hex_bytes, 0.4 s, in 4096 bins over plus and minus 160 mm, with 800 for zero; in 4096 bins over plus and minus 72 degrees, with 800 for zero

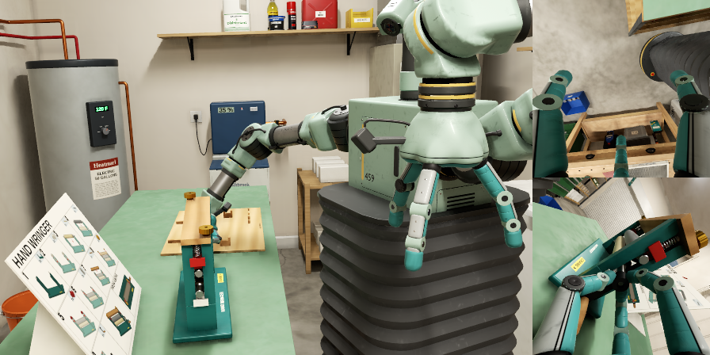R -189 440 1234, 11 0 -99, -88 -47 -9, 16, tips 0 -17 145, 14 8 146, -13 7 146. L 198 203 550, 0 100 0, -39 0 92, 142, tips 0 82 147, 71 -41 147, -71 -41 147. Base. Camera 539, -1 22 97, 100 3 0

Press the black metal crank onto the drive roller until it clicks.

7FA80185B800800800DAF8008008008008008008008008007FD80E7FA8008008000008008008008008008008008008008007FF7FF
